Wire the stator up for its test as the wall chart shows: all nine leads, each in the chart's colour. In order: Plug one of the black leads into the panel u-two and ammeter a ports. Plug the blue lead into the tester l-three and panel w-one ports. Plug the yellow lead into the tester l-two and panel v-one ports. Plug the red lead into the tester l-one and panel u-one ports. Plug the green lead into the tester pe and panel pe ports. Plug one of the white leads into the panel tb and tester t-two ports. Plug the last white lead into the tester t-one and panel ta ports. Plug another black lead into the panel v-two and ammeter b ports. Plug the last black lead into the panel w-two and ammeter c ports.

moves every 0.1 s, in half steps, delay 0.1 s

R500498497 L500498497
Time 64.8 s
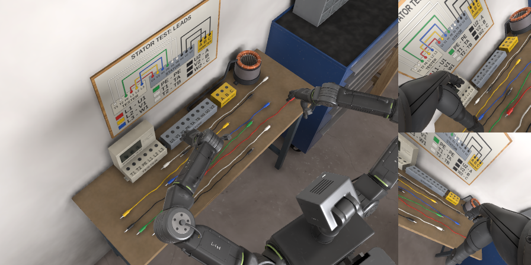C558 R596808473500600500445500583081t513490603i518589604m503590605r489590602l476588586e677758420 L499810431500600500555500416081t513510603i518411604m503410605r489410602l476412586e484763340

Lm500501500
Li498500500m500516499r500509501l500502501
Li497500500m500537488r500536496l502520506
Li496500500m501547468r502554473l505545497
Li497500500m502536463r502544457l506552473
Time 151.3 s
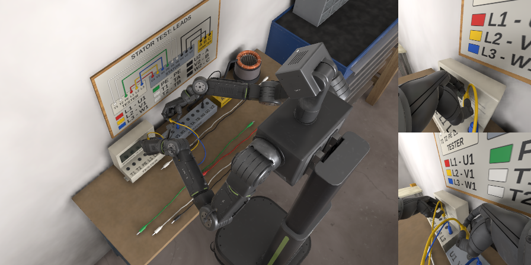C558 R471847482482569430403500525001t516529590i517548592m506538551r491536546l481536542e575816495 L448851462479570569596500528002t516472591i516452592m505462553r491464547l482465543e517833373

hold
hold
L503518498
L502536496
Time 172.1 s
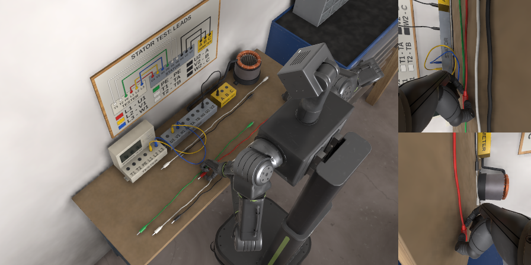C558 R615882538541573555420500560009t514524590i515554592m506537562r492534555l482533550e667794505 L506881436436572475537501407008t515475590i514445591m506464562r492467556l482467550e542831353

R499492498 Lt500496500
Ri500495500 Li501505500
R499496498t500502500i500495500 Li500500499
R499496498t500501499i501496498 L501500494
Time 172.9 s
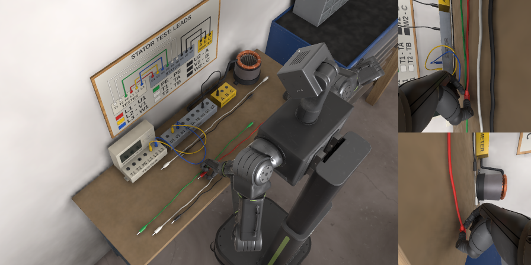C558 R615879538541573555420500560002t515528590i515548591m506537561r492534554l482533549e667792506 L506880436436573475536500407003t515472590i515450591m506464562r492467555l482467550e542831352

R494474492t503523485m500500497r500500498l501500498 L505474504t500499502i500502503r500500501l500500501
Rt503524484i505479485r500500498 L503486500t500498501
Rt503524482i505479483m500500497r500500498l500500498 Lt500497500i501505500
Rt503525481r500500498l500500498 Lt500496500i500504499m501500500
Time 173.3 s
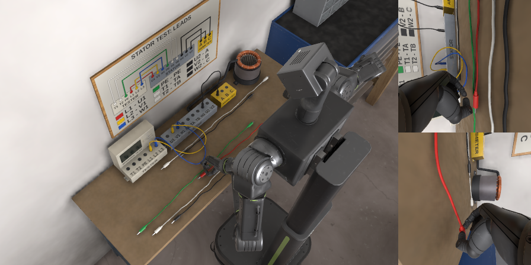C558 R614875537541573555420500560002t515528591i515547592m506537557r492534552l483533546e668789507 L507875437436573475536500407000t515469591i516453592m505464562r492466556l482467550e543831352

Rm500500498r500500498 Lt500496500
Rm500500498r500500498l500501498 Lt500496500
Lt501491494i502510494m500500499r500500498l500500498
R498498497 Lt501495496i501507496m500500497l501500498
Rm500501499r500501499l500501499 Lt501499498i501504498r500500497
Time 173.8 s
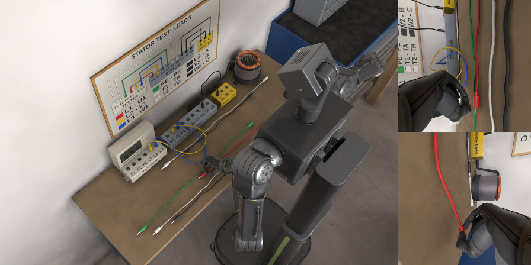C558 R614875537541573555420500560002t515528592i516547592m506537554r492534549l482534544e668789507 L507875437436572475536500407000t514465591i516456592m506464562r492466555l482467550e543831352

R498498497 Lm500500497l501500498
Li501502499m500500497r500500498l500500498
Lt500498499r500500498l500500498
Rr499501499 Lr500499498l500499499
Ll500499499
R500502497
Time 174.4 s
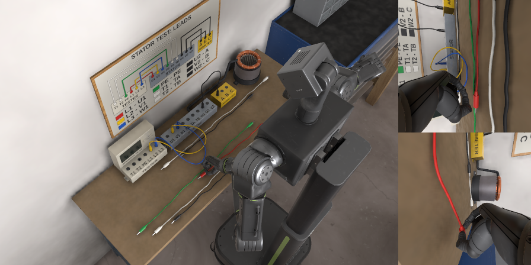C558 R613875537541573555420500560002t515528592i516547592m506538553r492535547l482535543e668789507 L507875437436572475536500407000t514466590i517458591m506464557r492466551l482467546e543831352

R502510499
R504516499 Li500501499
R506520501
R507520499
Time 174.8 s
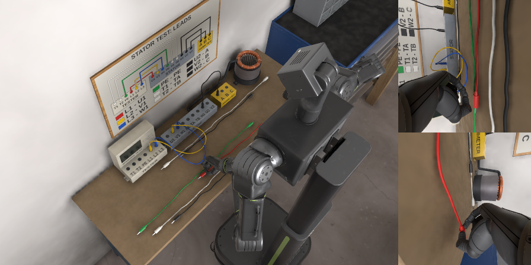C558 R614877537541573555420500560002t515528592i516547592m506538553r491535547l482535543e668790506 L507875437436572475536500407000t514466590i517457591m506464557r492466551l482466546e543831352

R506520501e494510499
R506516501 Li500502499
hold
hold
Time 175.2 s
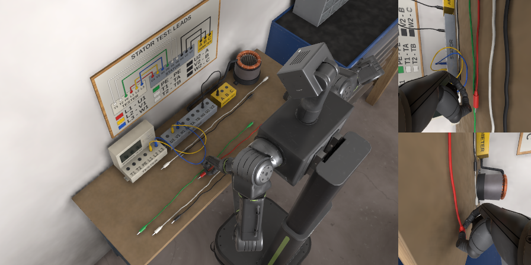C558 R615881538541573555420500560002t515528592i516547592m506538553r491535547l482535543e667792506 L507875437436572475536500407000t514466590i517457591m506464557r492466551l482466546e543831352

hold
Rt503520487i504483488
Rt501507496i501493496
Rt500499500i500501500
Rt500498500
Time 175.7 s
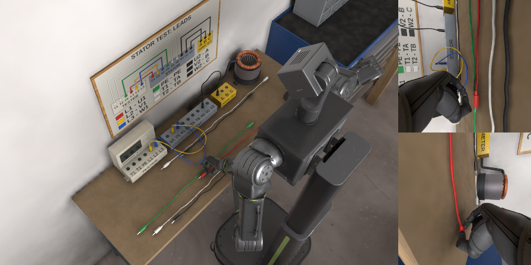C558 R615881538541573555420500560002t515528592i515547592m506538553r491535547l482535543e667792506 L507875437436572475536500407000t514466590i517457591m506464557r492466551l482466546e543831352

Rt500498500i500502500
Rt500497500i500503500
Rt500495500i499506500m500500501r500500501l500500501
Rt500496499i499507499m500499504r500498503l501498502
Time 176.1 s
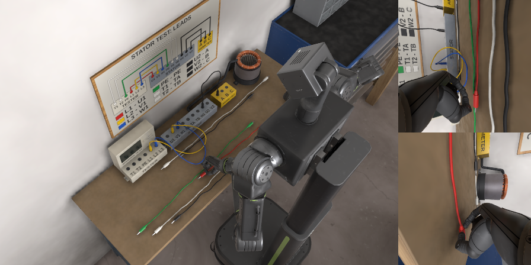C558 R615881538541573555420500560005t515526592i515549592m506538553r491535547l482535543e667792506 L507875437436572475536500407000t514466590i517457591m506464557r492466551l482466546e543831352

Rm500498506r500499505l500499504
Rt500500499m500499506r500499503l500499503
Rm500500505r500500502
Rr500500502l500500503
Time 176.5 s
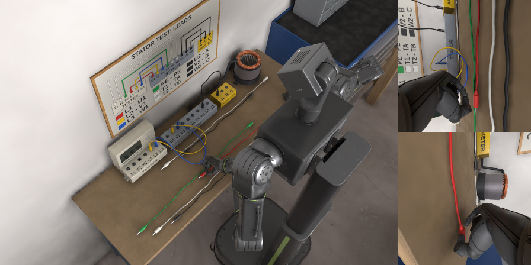C558 R615881538541573555420500560012t515522591i514556591m506536559r491534551l482533546e667792506 L507875437436572475536500407000t514466590i517457591m506464557r492466551l482466546e543831352

R499496498
R499490498r500500502
R499482498i500499500m500500501r500500502
R500476497l501500501
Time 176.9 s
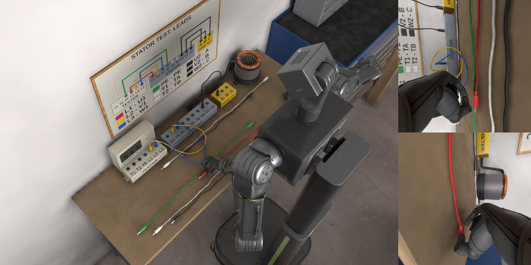C558 R615880538541573555420500560012t515523590i514556591m506537562r491534553l482533549e667792506 L507875437436572475536500407000t514466590i517457591m506464557r492466551l482466546e543831352

R500474497r500500502
R499480498r500500501
hold
hold
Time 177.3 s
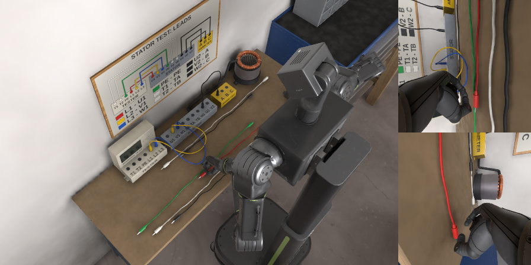C558 R615876538541573555420500560011t515523590i514556591m506537562r491534555l482533550e667788508 L507875437436572475536500407000t514466590i517457591m506464557r492466551l482466546e543831352

hold
L496504495
L492506493t500501500i499499500m500500502r500500501l500500501
Lt500506500i499492500m500500504r500501502
Lt500509500i499488500m500500505r500502503l500500502
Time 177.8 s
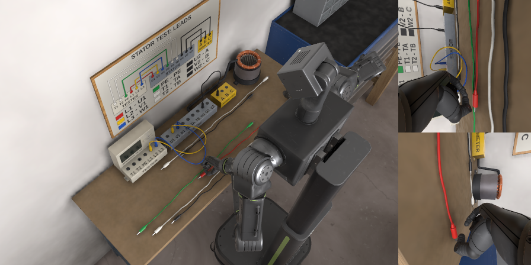C558 R615876538541573555420500560011t515523590i514555591m506537562r491534555l482533550e667788508 L506876437436572475536500407000t514467590i516457591m506464557r492466551l482466546e543831352

Lt500508500i498490500r500501503
hold
Li499498500l500500501
R500500497 L500502497r500499501
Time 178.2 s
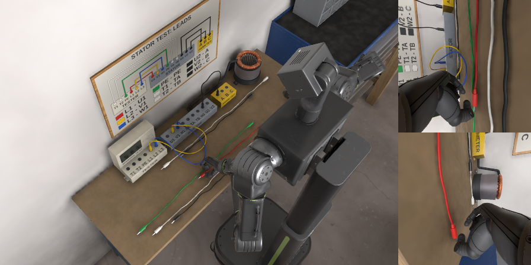C558 R615876538541573555420500560011t515523590i514556591m506537562r491534555l482533550e667788508 L506876437436572475536500407008t514475590i514445591m506464562r492467554l482466548e543830352

R500508497 L500514497i500501500l500501502
R502518499 L502524496
R500522500 L505524494
R500522500 L507518492
